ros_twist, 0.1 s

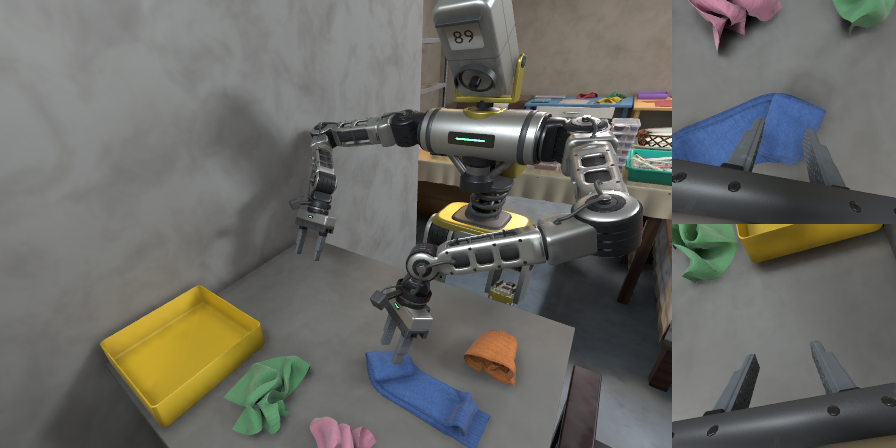R 436 -311 136, 50 4 -86, 7 -100 0, 60. L 532 47 80, 30 -15 -94, -51 -86 -3, 44. Base. Camera 943 330 637, -63 -63 -45, -68 73 -8

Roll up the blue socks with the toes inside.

right_twist: {linear: {x: 0.000, y: 0.000, z: 0.000}, angular: {x: 0.00, y: 0.00, z: 0.00}}
right_gripper: {position: 0.060}
left_twist: {linear: {x: 0.025, y: 0.025, z: -0.030}, angular: {x: -0.35, y: 0.21, z: -0.29}}
left_gripper: {position: 0.044}
cmd_vel: {linear: {x: 0.000, y: 0.000}, angular: {z: 0.00}}
